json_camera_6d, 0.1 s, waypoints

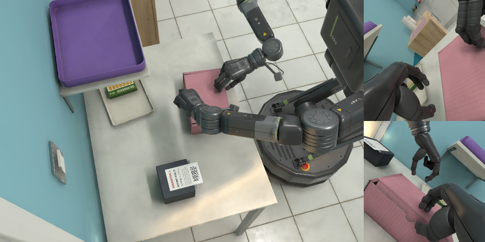R 157 -124 1346, -42 54 72, -83 9 -55, 26, tips 15 27 124, 23 68 125, 6 68 125, -10 41 59, -22 41 54. L 15 -52 1285, -27 26 93, 33 93 -16, 38, tips 15 -20 124, 23 -73 125, 6 -73 125, -10 -40 66, -21 -39 60. Base. Camera 1249, -2 -44 -90
{"right": {"position": [0.157, -0.124, 1.346], "rotation": [0.369, 0.834, -0.410, -0.827, 0.093, -0.555], "gripper": 0.026, "thumb": [0.015, 0.027, 0.124], "index": [0.023, 0.068, 0.125], "middle": [0.006, 0.068, 0.125], "ring": [-0.010, 0.041, 0.059], "little": [-0.022, 0.041, 0.054]}, "left": {"position": [0.015, -0.052, 1.285], "rotation": [0.902, -0.266, 0.340, 0.334, 0.928, -0.163], "gripper": 0.038, "thumb": [0.015, -0.020, 0.124], "index": [0.023, -0.073, 0.125], "middle": [0.006, -0.073, 0.125], "ring": [-0.010, -0.040, 0.066], "little": [-0.021, -0.039, 0.060]}, "base": [0.000, 0.000, 0.000]}

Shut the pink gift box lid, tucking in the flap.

{"right": {"position": [0.160, -0.117, 1.359], "rotation": [0.369, 0.834, -0.410, -0.812, 0.074, -0.579], "gripper": 0.032, "thumb": [0.015, 0.023, 0.124], "index": [0.023, 0.070, 0.125], "middle": [0.006, 0.071, 0.125], "ring": [-0.010, 0.041, 0.066], "little": [-0.021, 0.039, 0.059]}, "left": {"position": [0.045, 0.007, 1.228], "rotation": [0.693, -0.560, 0.454, 0.550, 0.818, 0.171], "gripper": 0.031, "thumb": [0.015, -0.024, 0.124], "index": [0.023, -0.071, 0.125], "middle": [0.006, -0.070, 0.125], "ring": [-0.010, -0.040, 0.065], "little": [-0.022, -0.039, 0.060]}, "base": [0.000, 0.000, 0.000]}
